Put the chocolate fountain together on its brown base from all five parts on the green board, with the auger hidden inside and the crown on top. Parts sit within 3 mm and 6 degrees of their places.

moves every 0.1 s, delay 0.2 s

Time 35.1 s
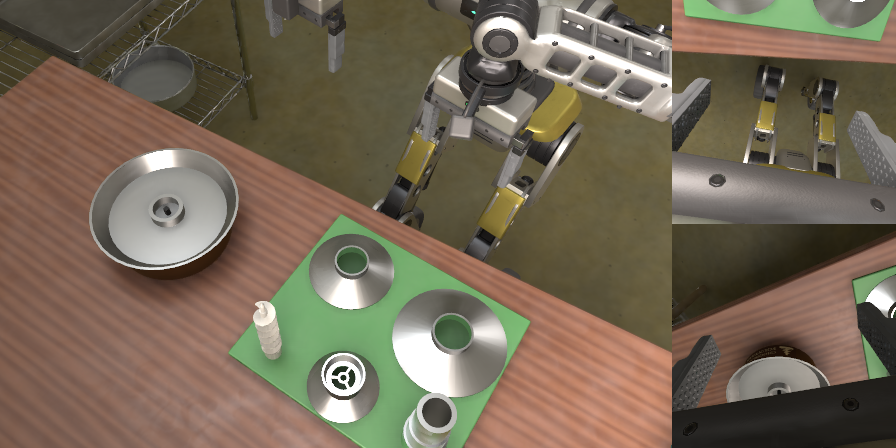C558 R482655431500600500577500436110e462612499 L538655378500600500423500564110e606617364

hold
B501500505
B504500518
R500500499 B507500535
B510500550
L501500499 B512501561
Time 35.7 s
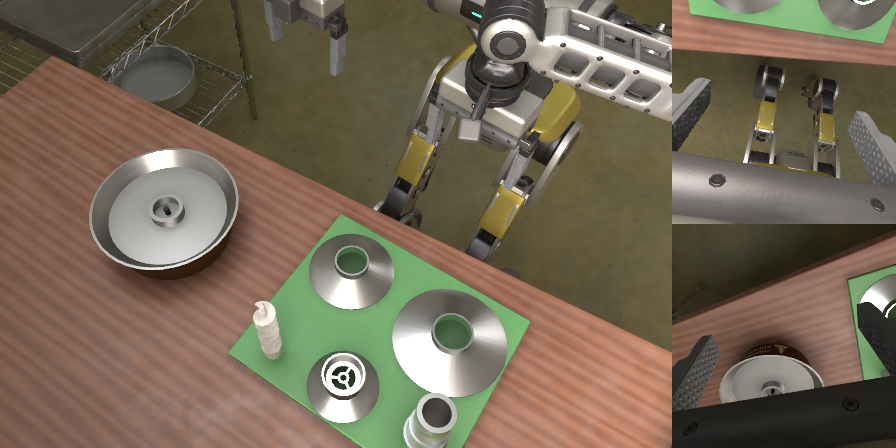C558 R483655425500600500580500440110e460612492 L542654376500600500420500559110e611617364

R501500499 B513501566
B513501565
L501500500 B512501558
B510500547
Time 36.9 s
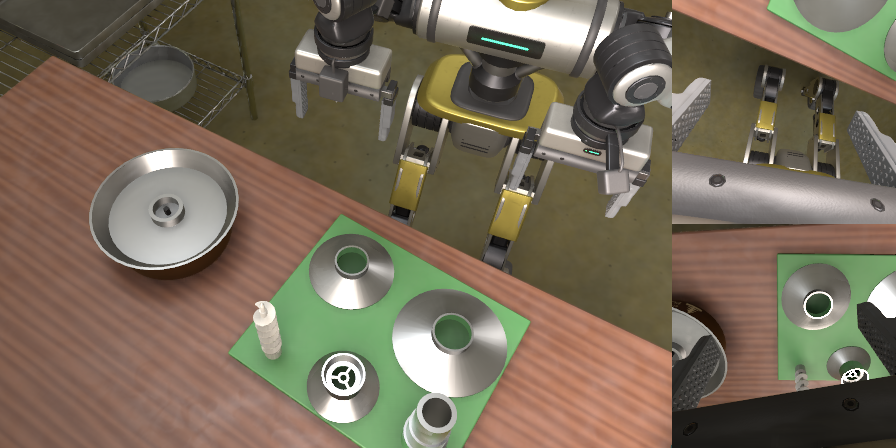C558 R497655393500600500594500466110e455612451 L567655363500600500406500534110e636617372

R497501494499506500500 L505500498
R494503486498513500500 L512500496
R491504479497521501500 L518500493
R489504476496528501500 L519500492
R488505475495532500500e506495494 L515500494
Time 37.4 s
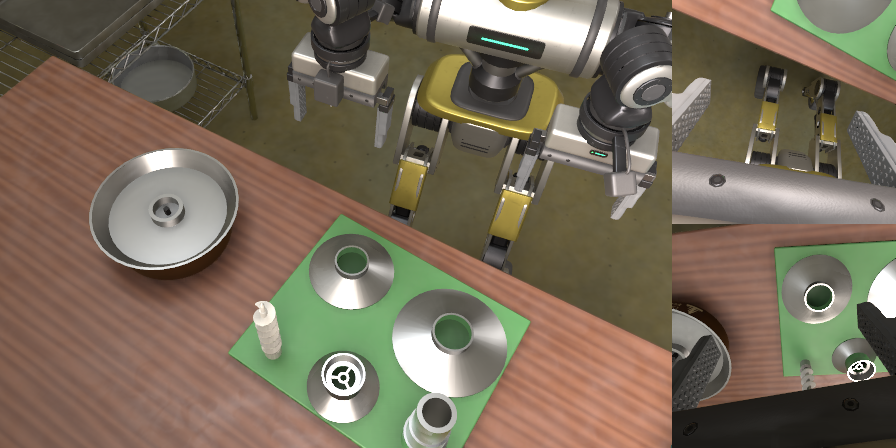C558 R495656389500600498589499454110e456612449 L570655362500600500406500534110e640619373

R488505476495533499500e506494495 L510500496
R489504477495533499500e506496495 L505500498
R490504478494532498500e505497494
R490503479494532498500e505497495 L500500500
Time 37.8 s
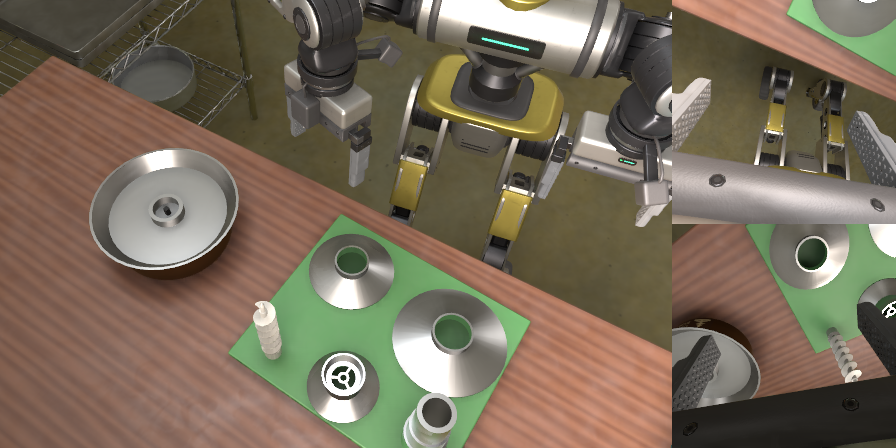C558 R490658379498600492557494418110e459610446 L576654360500600500406500534110e644620373

R491503480494532497460e505497494
R491503480494532497460e505497494
R491503480494532496460e505497494
R491504481493532495475e505498494
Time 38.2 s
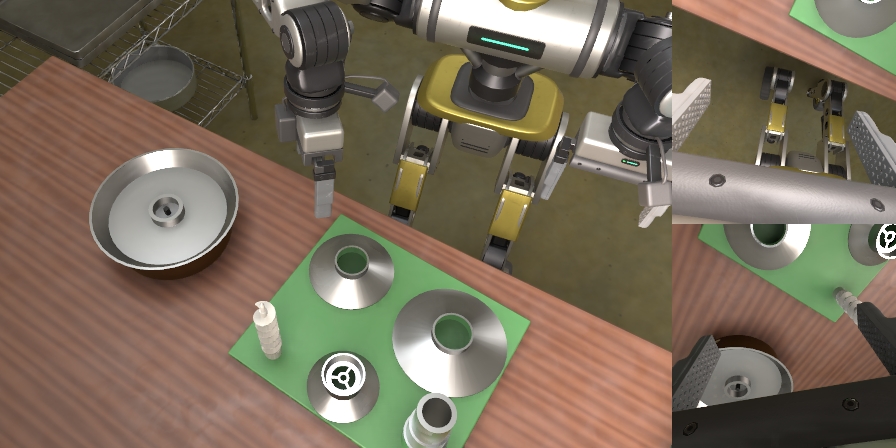C558 R486659369497599485512486402095e461609443 L577655360500600500406500534110e644620373

R491504481493532495500e504500494
R491503481493532495500e501505491
R491503481493532494500e500506491
R491503480493532493500
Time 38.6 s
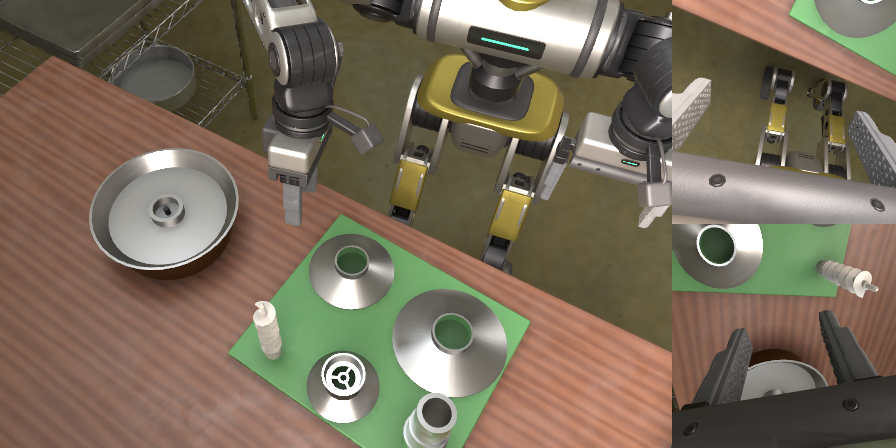C558 R482661360494597477458477412055e462609440 L577655360500600500406500534110e644620373

R491503480493531493500
R491504480493531493500e500506490
R490504479493531492500e499508489
R490504478492531491500e503505490
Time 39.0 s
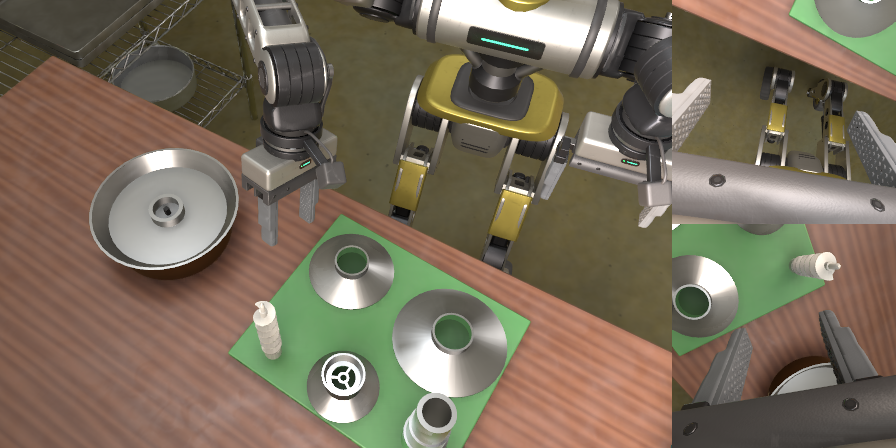C558 R479662352493596472424476439055e463611436 L577655360500600500406500534110e644620373

R490504478492531491500e505504490
R490504477492530490500e502510487
R489505476492530490500e501511486
R489511478492528490500e502509488
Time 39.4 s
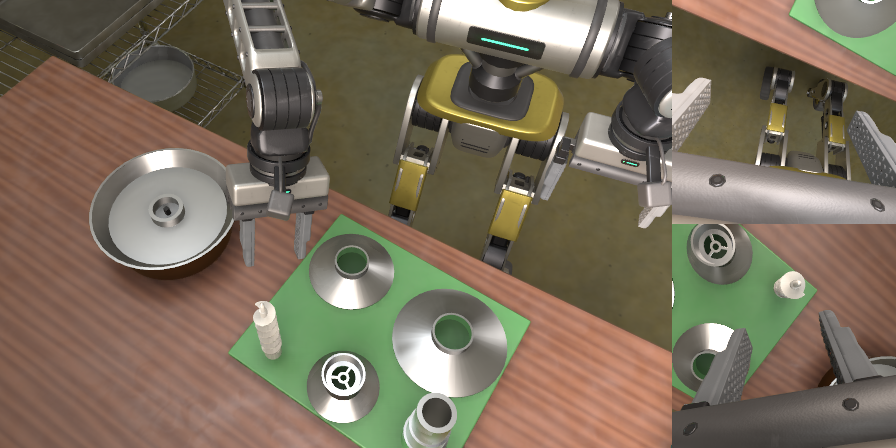C558 R475664342491593465403484483055e465614431 L577655360500600500406500534110e644620374

R492515482493524491500
R495516489496515494500
R498512495498507498500
R499507499
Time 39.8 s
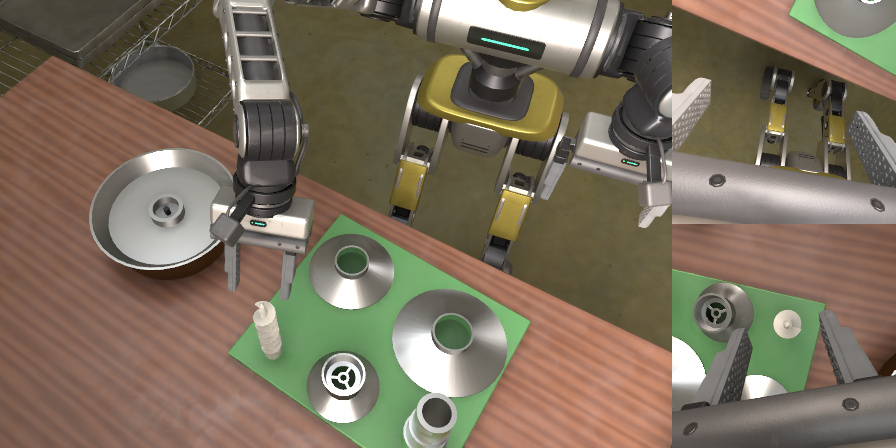C558 R471669333490591460402499522055e466618426 L577655360500600500406500534110e644620373

hold
hold
R500509501
R501518500e494509500
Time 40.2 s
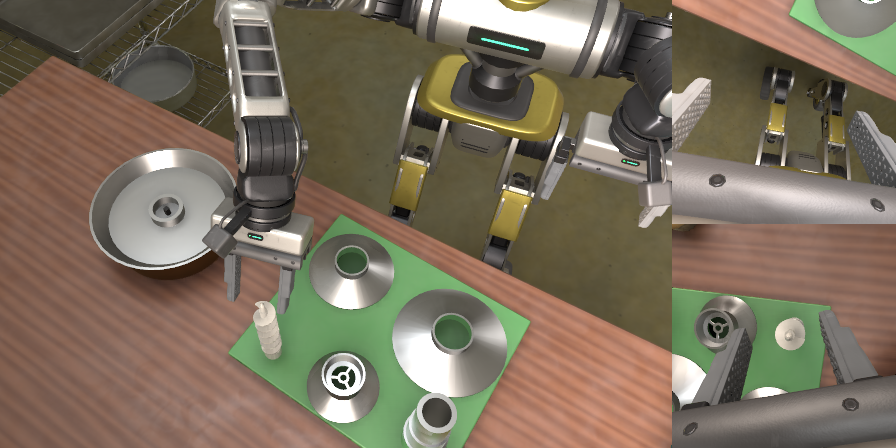C558 R471672333489591459403500525055e465619426 L577655360500600500406500534110e644620373

R500527500e491515498
R500531500
R500530500
R500526500
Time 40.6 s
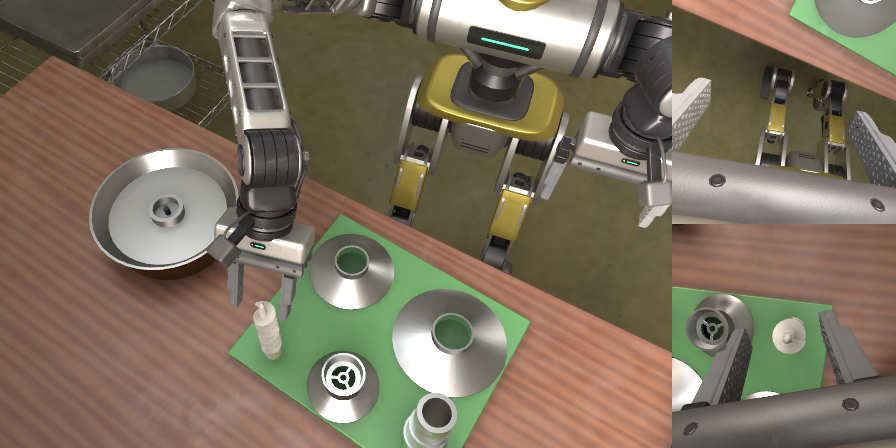C558 R471680333489591459403500525055e463624425 L576655360500600500406500534110e644620373

R500520500
R500515500
R500510500
R500508500
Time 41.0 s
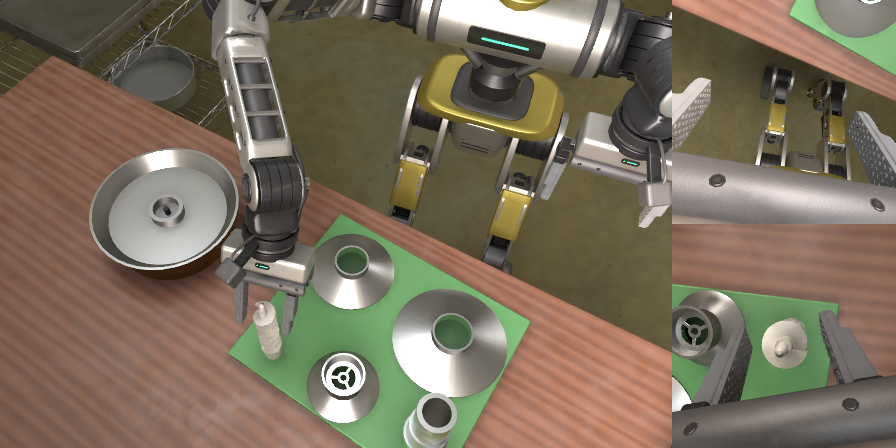C558 R471691333489591459403500525055e462627424 L576655360500600500406500534110e644620373

Re497506500
hold
hold
R500500500500500500470
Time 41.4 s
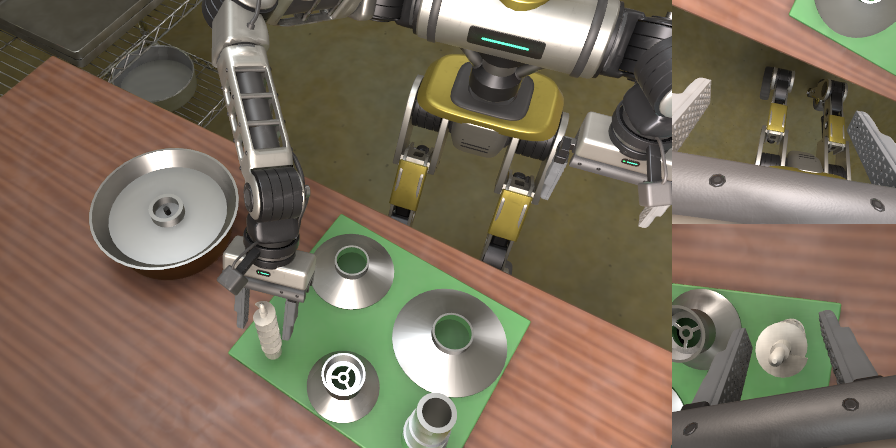C558 R471693333489591459403500525055e461629424 L577655360500600500406500534110e644620373

hold
hold
hold
hold
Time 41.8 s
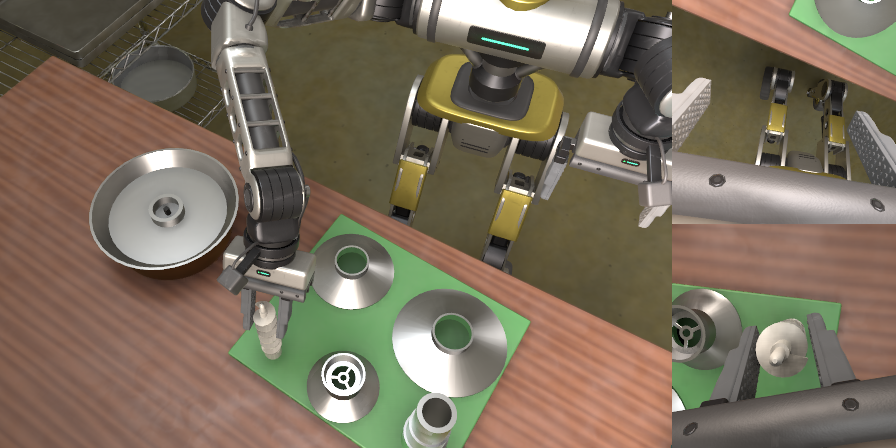C558 R471693333489591459403500525030e461629424 L577655360500600500406500534110e644620373

R500500501500500500494
hold
R500500500
hold
R500499500
R500491500
R500482500
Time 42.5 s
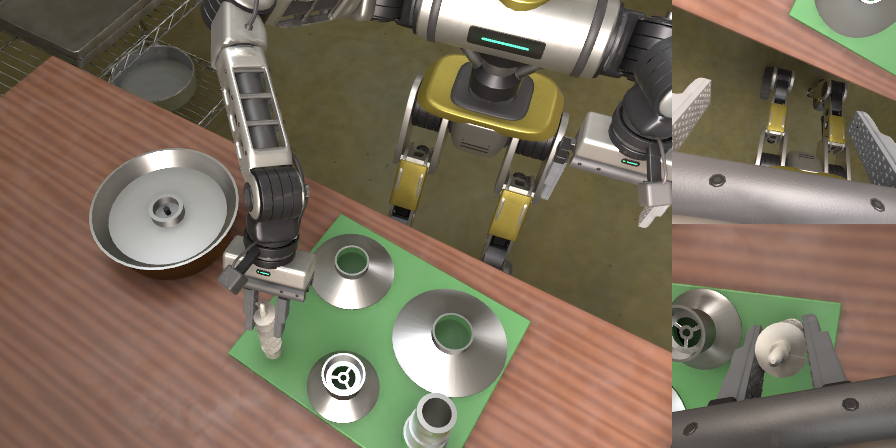C558 R471693333489591459403500525030e461629424 L577655360500600500406500534110e644620373

R499472502
R497467505500501500500
R490467514500502500500
R483472524500503500500
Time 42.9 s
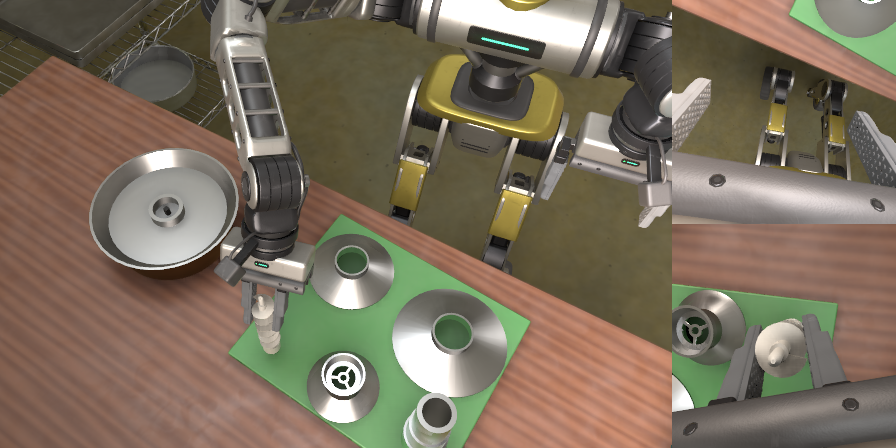C558 R470684333489591459403500525030e461625426 L576655360500600500406500534110e644620373

R477481534500504499500
R472490540500504499500e481495539
R470495543501504500500e479503541
R470495543501505500500e478512541
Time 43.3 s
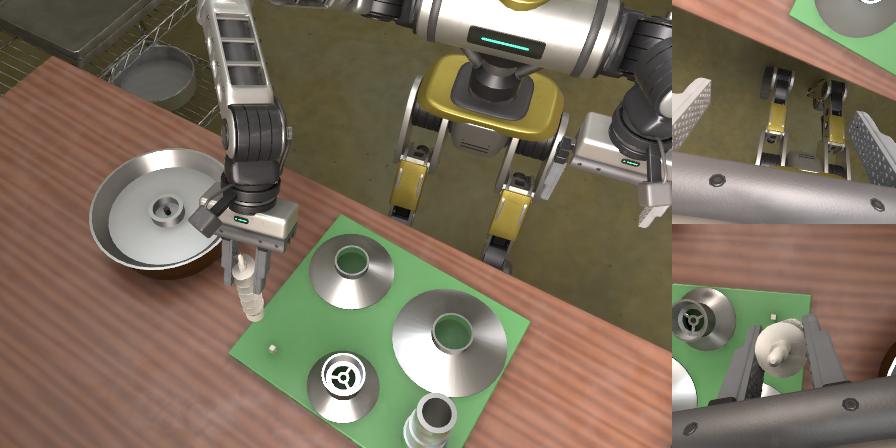C558 R462674345488591459405500530030e454621440 L577655360500600500406500534110e644620373

R470495543501506500500e481513541
R470496543500505500500e485512542
R470495543500504500500e487517541
R471495543501504500500e488524538
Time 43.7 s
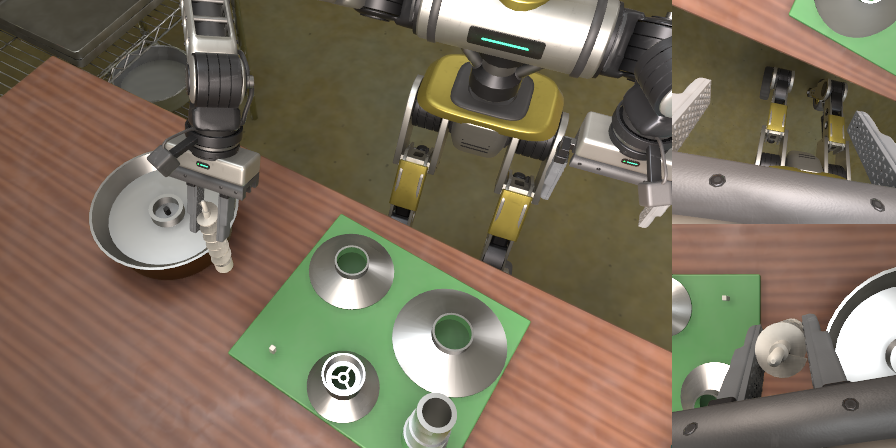C558 R448672363485591461407500537030e445627458 L576655360500600500406500534110e644620373

R472496540501504500500e492522534
R474496536501503501500
R478496532
R482498527
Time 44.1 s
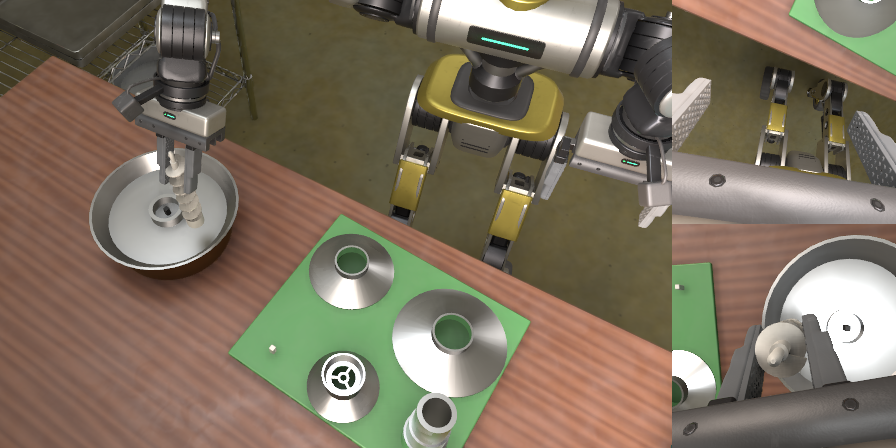C558 R435670381483591462409500542030e441636474 L576655360500600500406500534110e644620373

R486503520
R490507514
R494508508
R498507503
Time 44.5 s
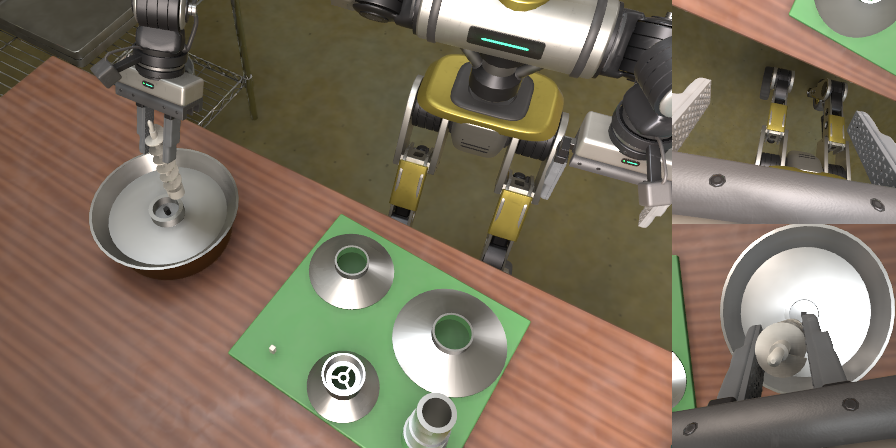C558 R428670392482591462410500543030e440642482 L576655360500600500406500534110e644620373

hold
R500501500
hold
hold
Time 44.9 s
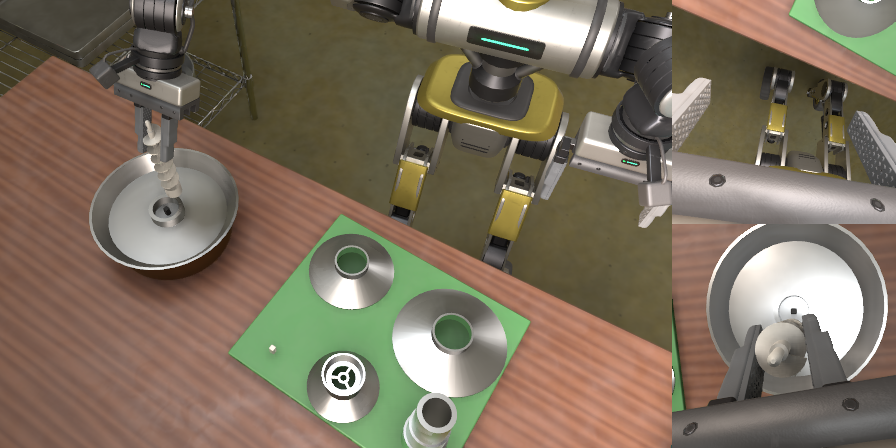C558 R427672393482591462410499543030e440644482 L577655360500600500406500534110e644620373

R496502495500498500500
R492504491500496500500
R492506489500495500500
R493507490499494500500
R495507493499496500500
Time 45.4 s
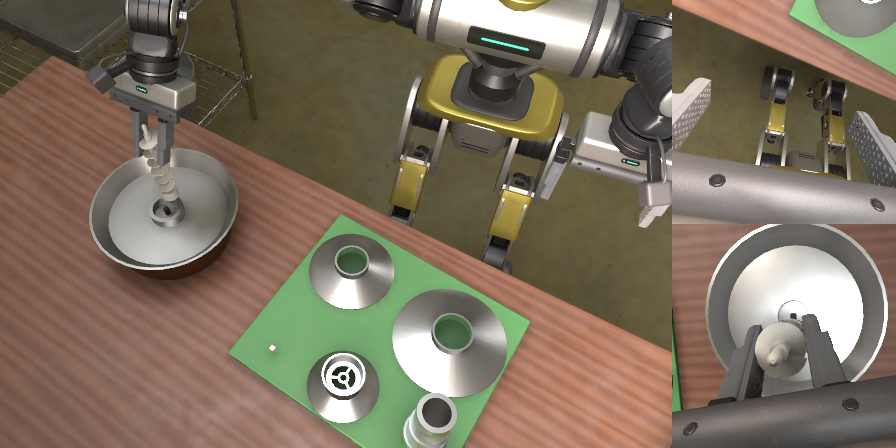C558 R424674390484591462408499538030e440642480 L576655360500600500406500534110e644620373

R498508498
R500507500
R500507500
R500506500
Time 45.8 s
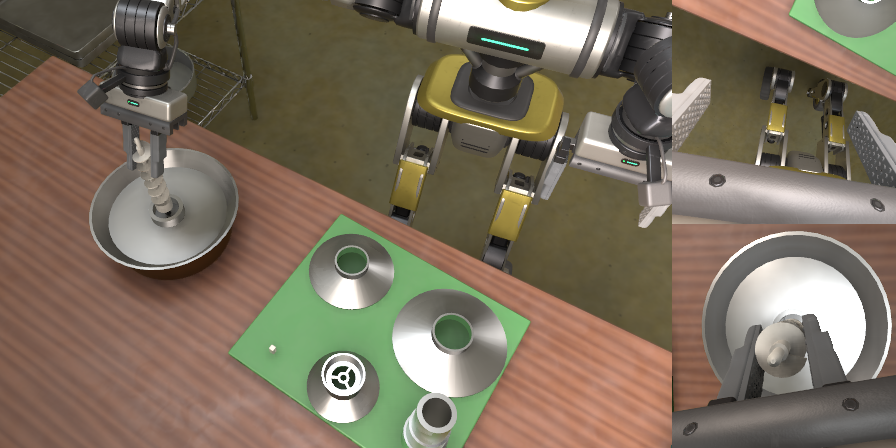C558 R423677388485591461406500535030e439643480 L576655360500600500406500534110e644620373

R500505500
hold
hold
hold
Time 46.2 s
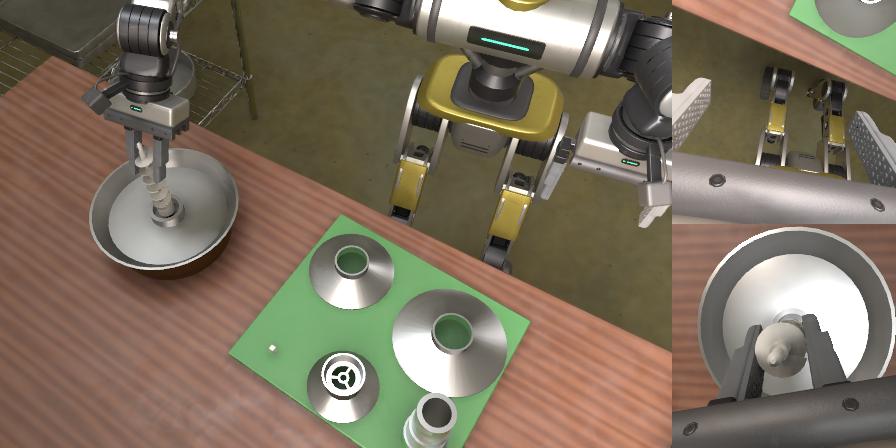C558 R423679388485591461406500535030e439644480 L576655360500600500406500534110e644620373

R500503500
R500506500
R500507500
R500505500
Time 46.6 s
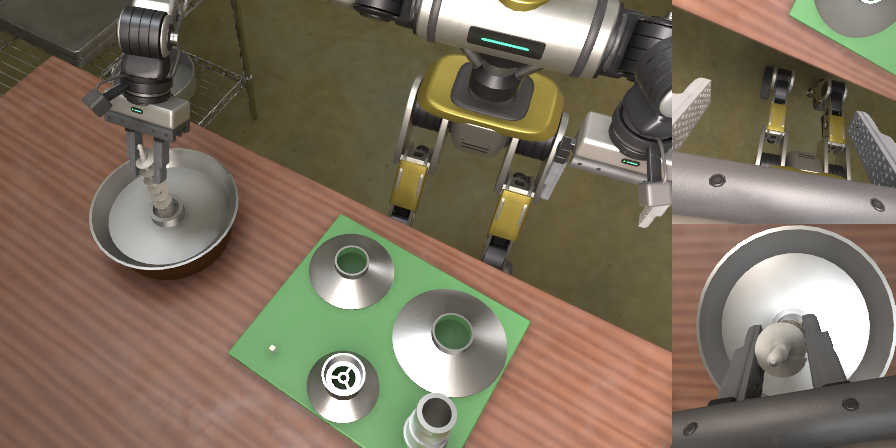C558 R423681388485591461406500535030e439644480 L577655360500600500406500534110e644620373

hold
hold
R500502500500500500522
hold
hold
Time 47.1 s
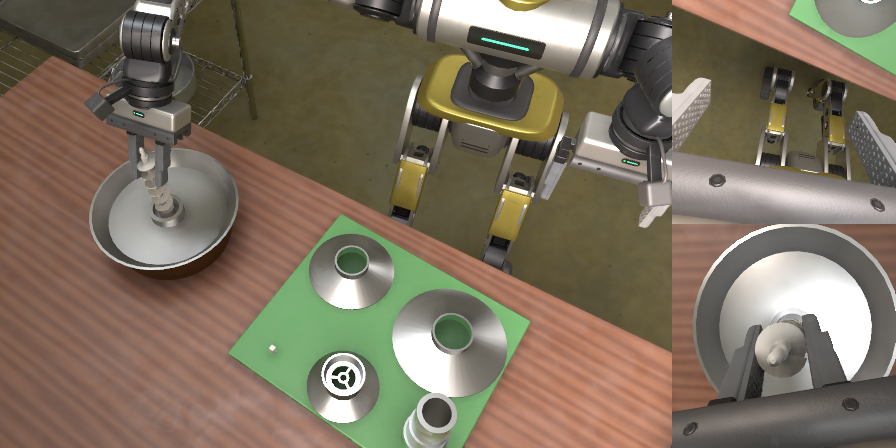C558 R423681388485591460406500535030e439645480 L577655360500600500406500534110e644620373

hold
R501496502
R503489507
R507480513
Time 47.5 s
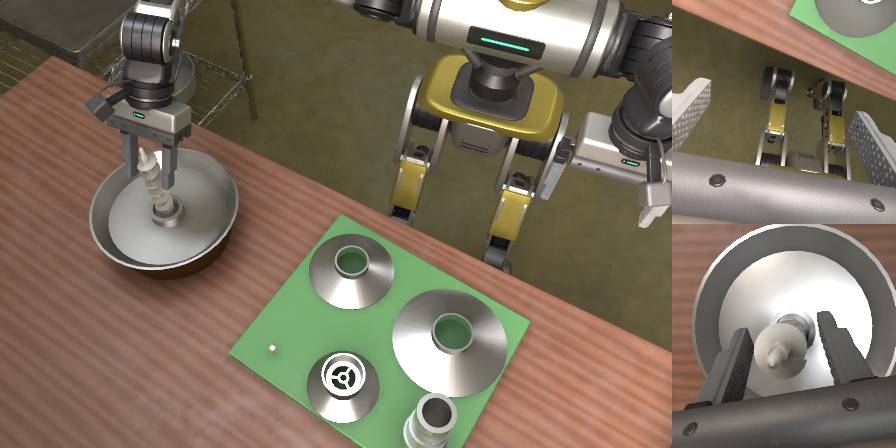C558 R423682388485591461406500535052e439645481 L577655360500600500406500534110e644620373

R511471518
R518468514
R527470504
R533477489500499499500
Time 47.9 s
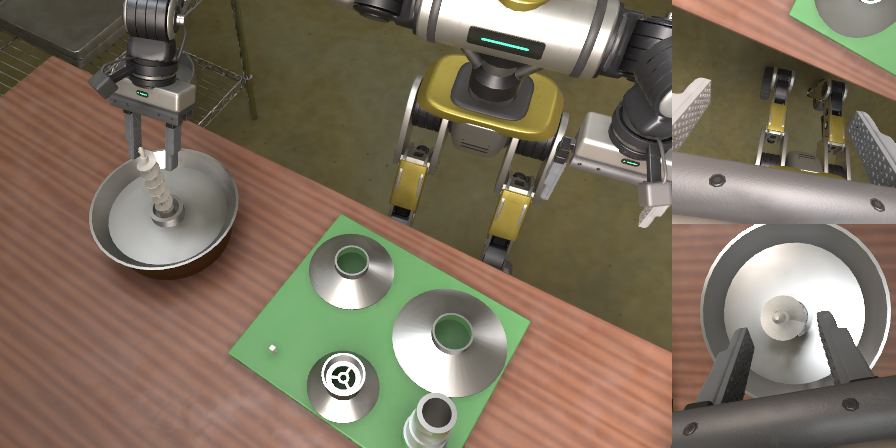C558 R427672394485590460406500535052e440646484 L576655360500600500406500534110e644620373

R536487475499497499500
R538496465498495500500e503473475
R537500461498495500500e504474471
R536500460497495500500e505478468
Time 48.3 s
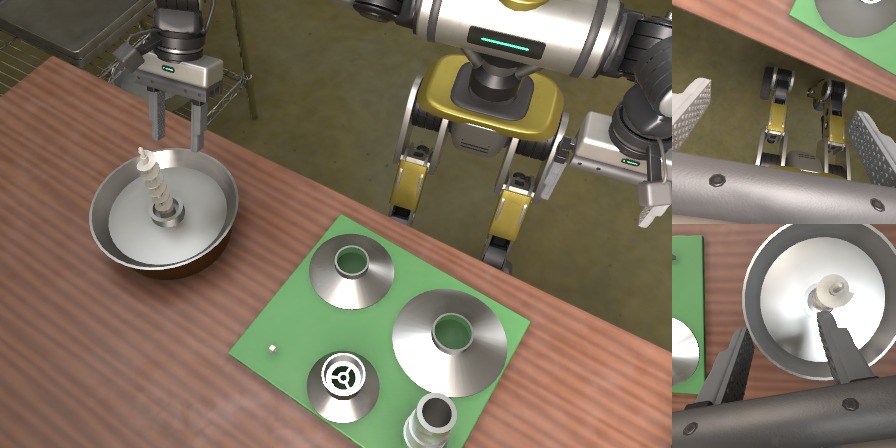C558 R442664388487590459405501532052e441637476 L576655360500600500406500534110e644620373

R536502460497494499500e506482467
R536502460496493500520e508483467
R536501459496493500500
R536501459495493500500
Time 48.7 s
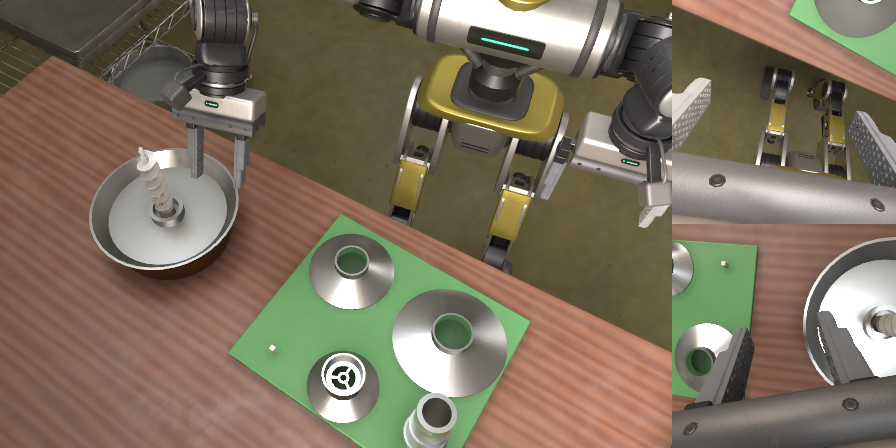C558 R458664371490589455403502524052e444628462 L576655360500600500406500534110e644620373

R536501460495493500500
R536501460495493500500
R536501460495493501500
R536500460495494501500e520492465
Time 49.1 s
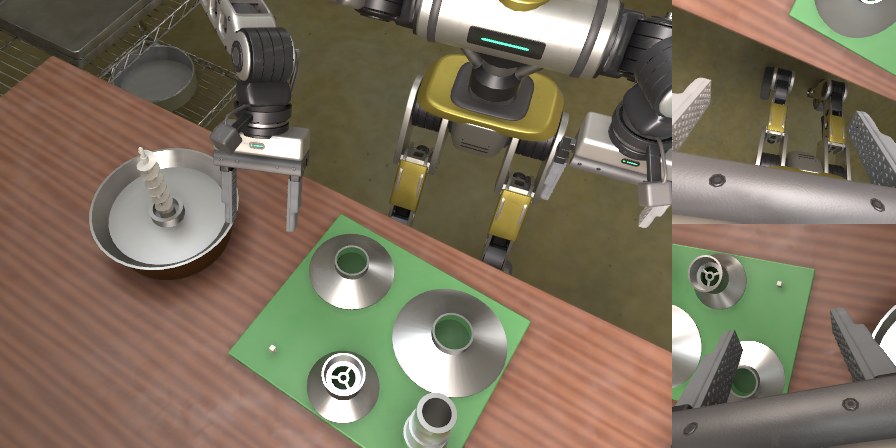C558 R474665354495586449401503514072e450624446 L576655360500600500406500534110e644620373

R536500460495494500500
R536501460495494501500
R535501460495494501500
R535500460495494501500
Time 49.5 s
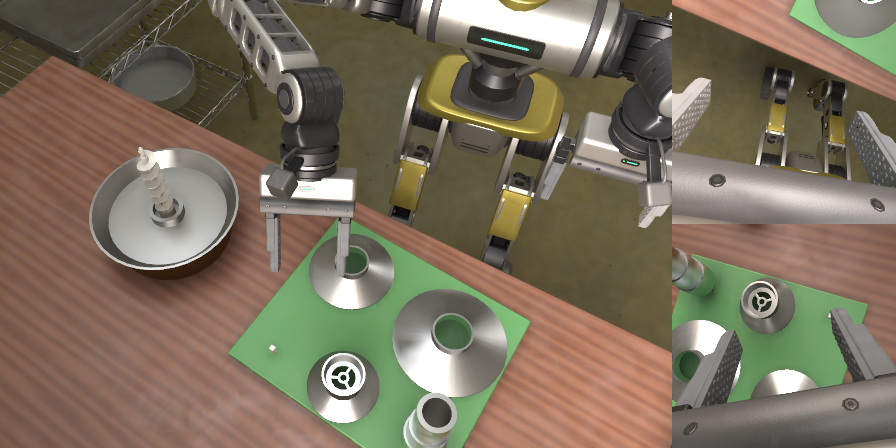C558 R493665335500581442400502503072e460622430 L577655360500600500406500534110e644620373

R535501461496494501500
R536501461496495501500
R536501460496496501500
R535501461496496501500
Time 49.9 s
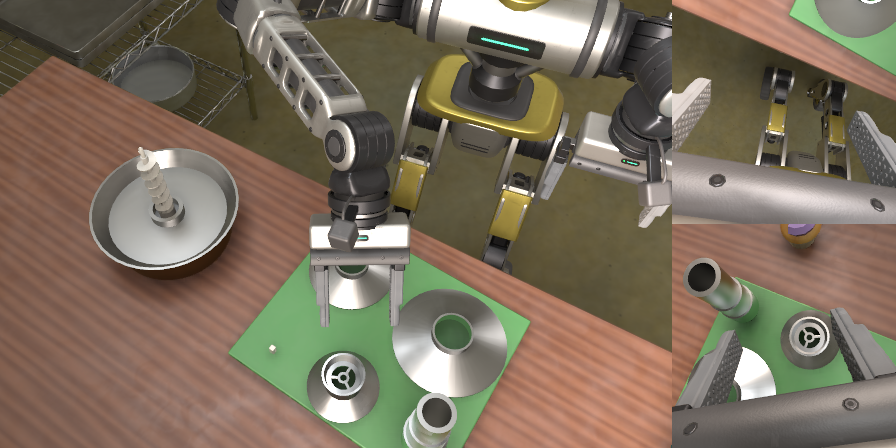C558 R507666320504578438400501495072e473625416 L576655360500600500406500534110e644620373

R533501462
R527506468
R520514477
R510518487
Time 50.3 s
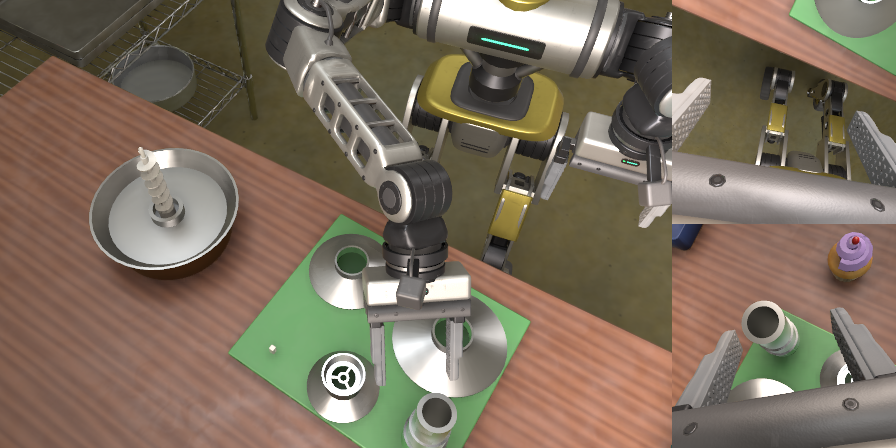C558 R522667303506576435400500491072e491631404 L576655360500600500406500534110e644620373

R503517495499500500500
R500511499
hold
R500500500
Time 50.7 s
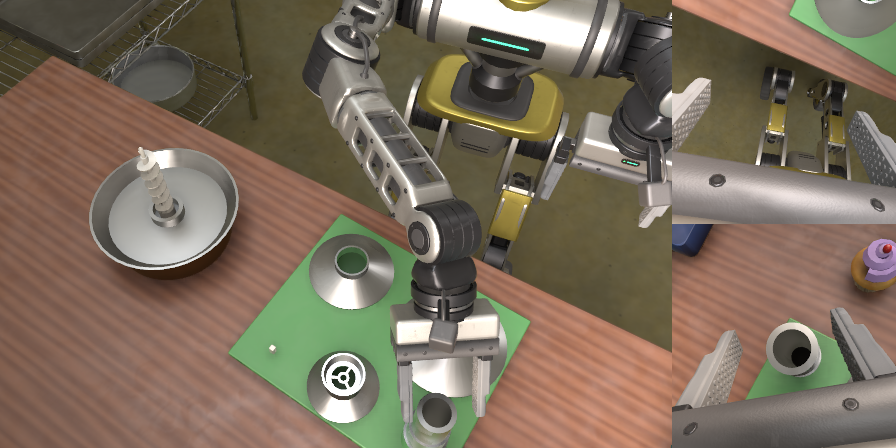C558 R527674299506576435400500491072e495635401 L576655360500600500406500534110e644620373

R500500500
hold
R500505500
R500513500
R500521500
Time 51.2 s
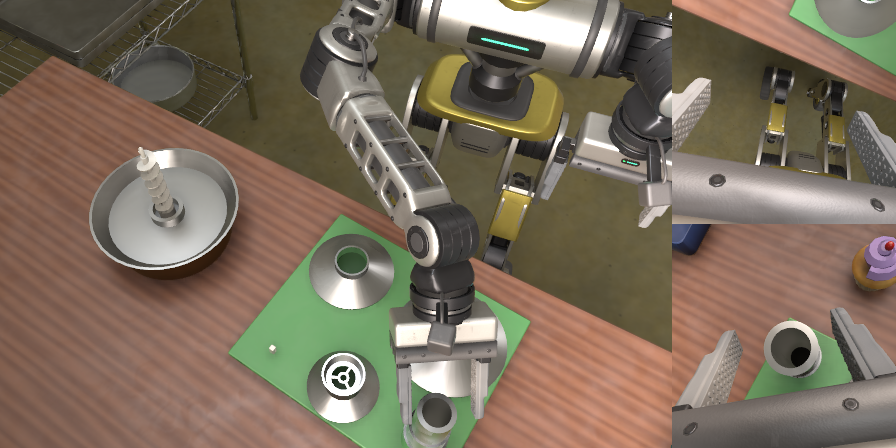C558 R527675299506575435400500491072e495635401 L577655360500600500406500534110e644620373

R500525500
R499523500
R500519500e500504499
R500513500
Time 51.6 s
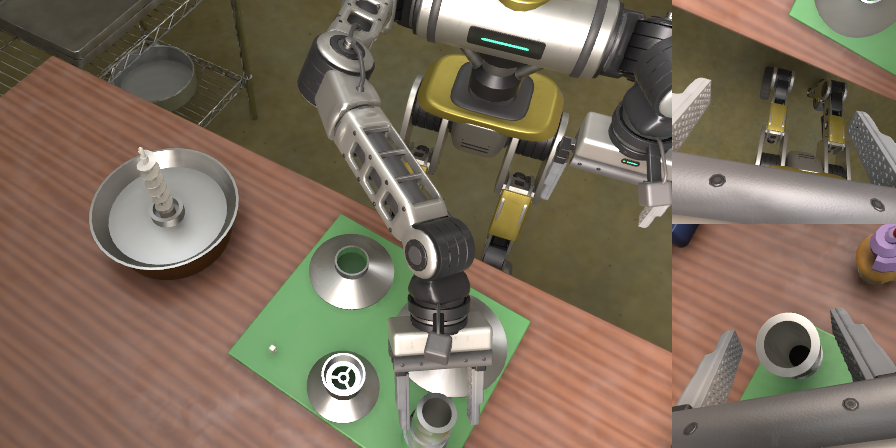C558 R527684299506576435400500491072e494639400 L576655360500600500406500534110e644620373

R501508500
R500506500
hold
hold
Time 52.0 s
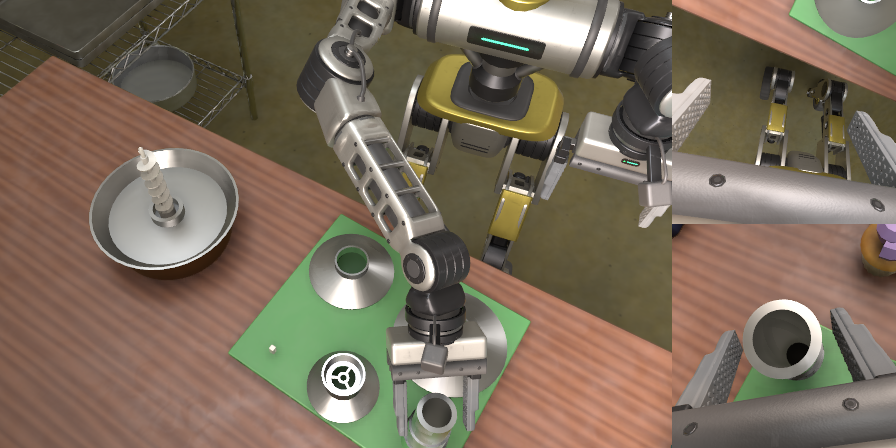C558 R527689299506575435400500491072e494640400 L577655360500600500406500534110e644620373

R500500500500500500467
hold
hold
hold
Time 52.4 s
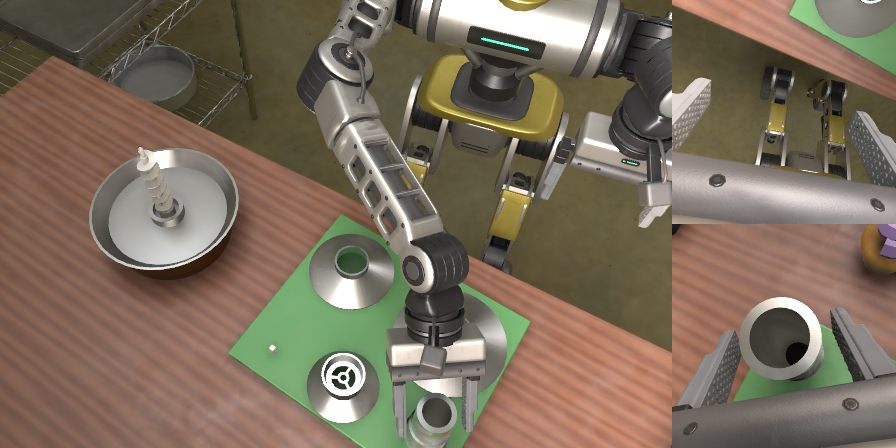C558 R527689299506575435400500491047e494640400 L577655360500600500406500534110e644620373

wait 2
R500491500
R499482500
R497470502
R493466507
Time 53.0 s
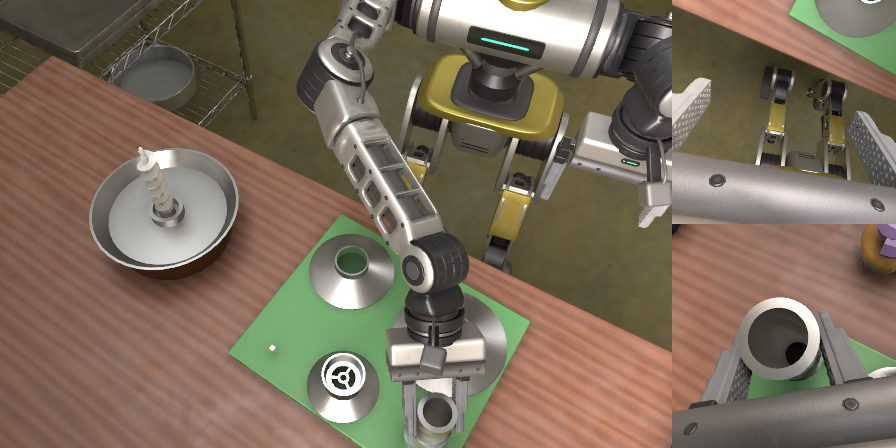C558 R527687299506576435400500491047e494639400 L576655359500600500406500534110e644620373

R483468516500502500500
R473474525501504500500
R465479531502506500500
R463481533502507500500
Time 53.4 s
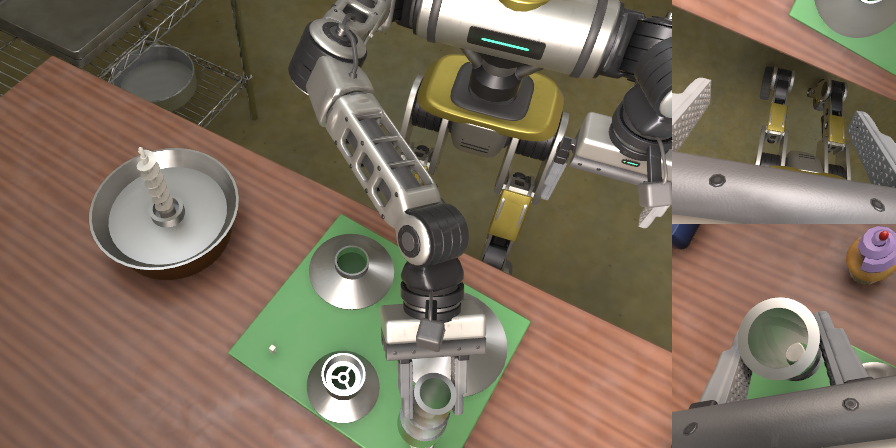C558 R521674303505576435400500493047e486630406 L577655360500600500406500534110e644620373

R462482534502509500500
R461482534502511500500
R461482534502511499500
R462481534502511499500e478485531
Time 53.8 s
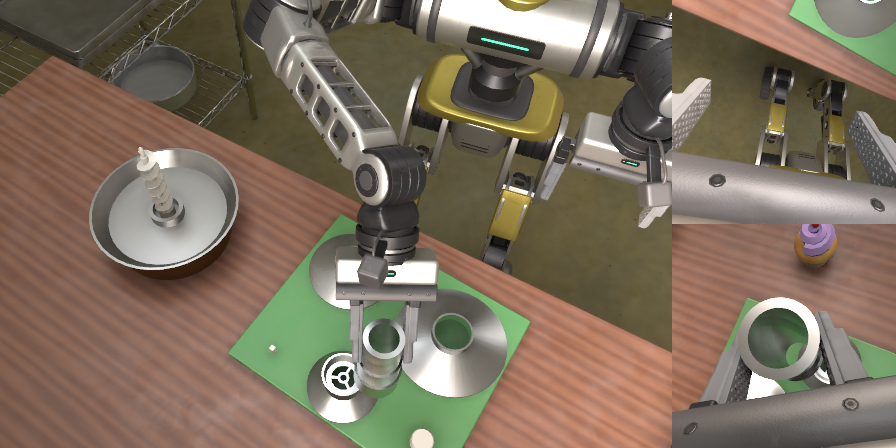C558 R505666317497578437400500505047e472622418 L576655360500600500406500534110e644620373

R461481534501512500500e481485532
R461481534501513501500
R461482535501513500500
R461482535501513500500
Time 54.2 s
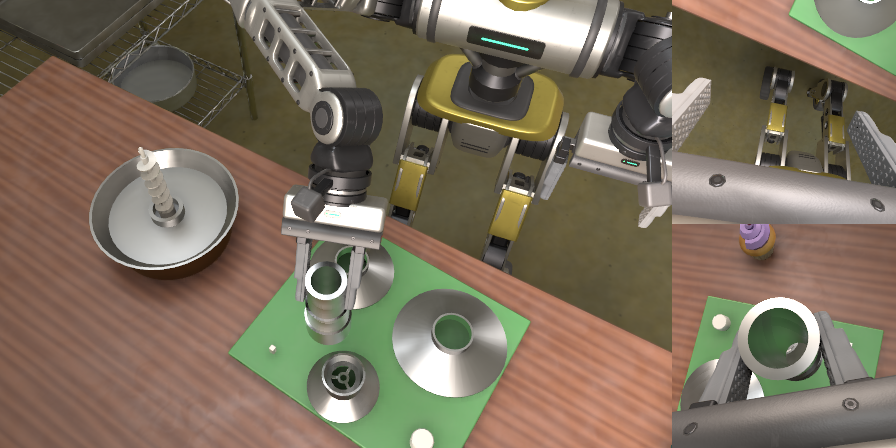C558 R488658332487579440402501522047e463616431 L576655360500600500406500534110e644620373

R461481534500513501500
R462481534499513501500
R462481534499513501500e489497531
R461481534499512501500e491498531
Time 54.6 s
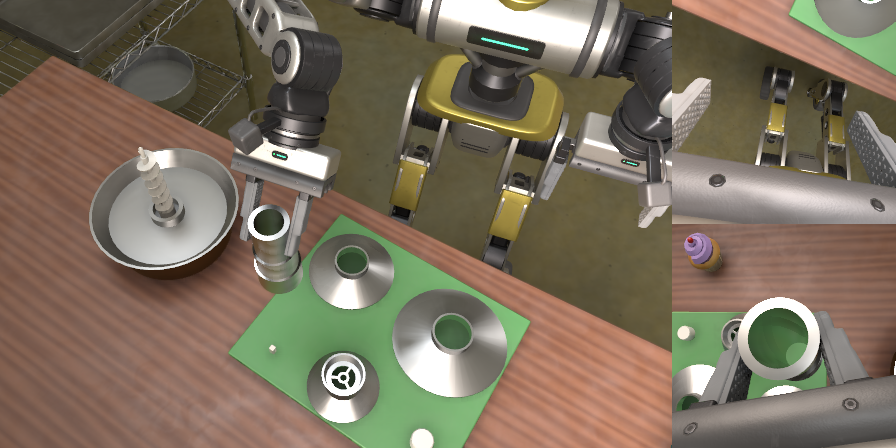C558 R471650346476579443408500540047e456615445 L576655360500600500406500534110e644620373

R462480534499511501500e491501530
R462481534499511501500e491504528
R462481534498510501500e491506527
R463481533498509501500e492508527
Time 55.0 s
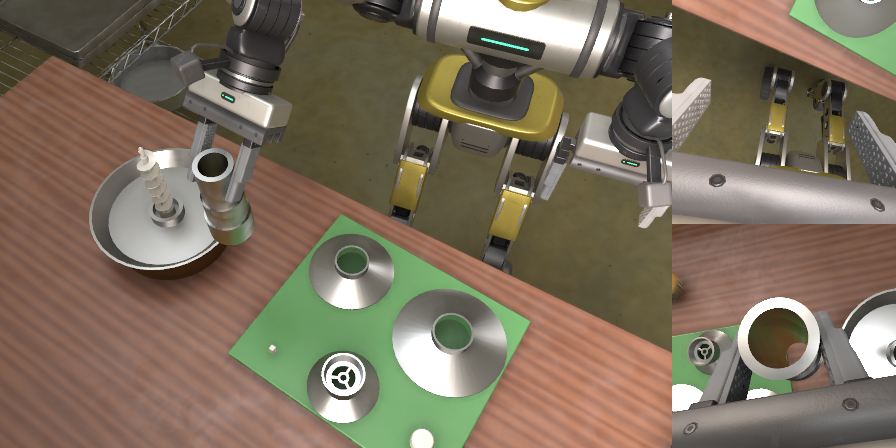C558 R454642360465577447417500555047e451615458 L576655360500600500406500534110e644620373

R464481533498507501500e491512523
R465481532499505501500e490516520
R467483530500503501500
R471485527
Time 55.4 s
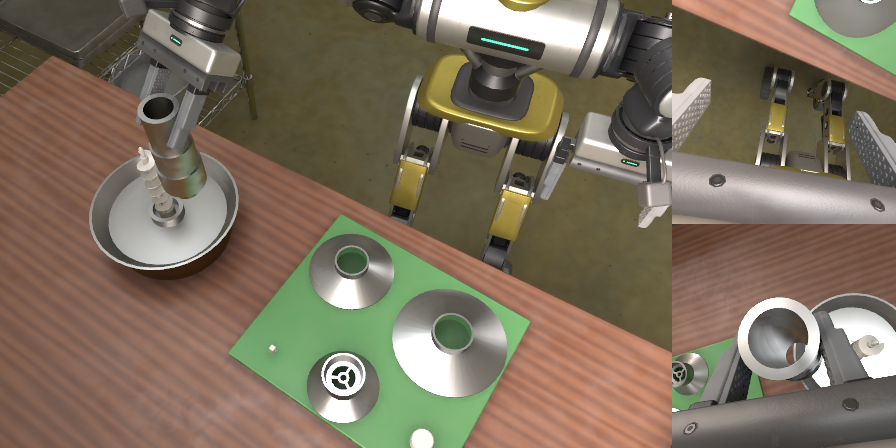C558 R437634375458576450424500565047e447621468 L577655360500600500406500534110e644620373

R476489523
R480496518
R486505512e494515507
R493512506e494515505
